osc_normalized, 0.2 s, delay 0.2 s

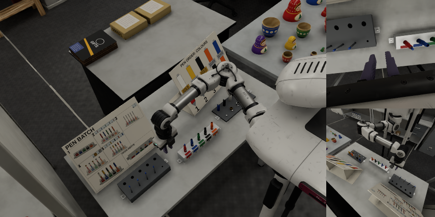R 606 241 166, 0 -1 -100, 9 -100 1, 23. Base. Camera -41 640 1362, 54 -35 -77, -66 -74 -13

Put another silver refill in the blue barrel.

[0.018, 0.187, -0.124, 0.000, 0.000, 0.000, 0.59, 0.000, 0.000, 0.000]
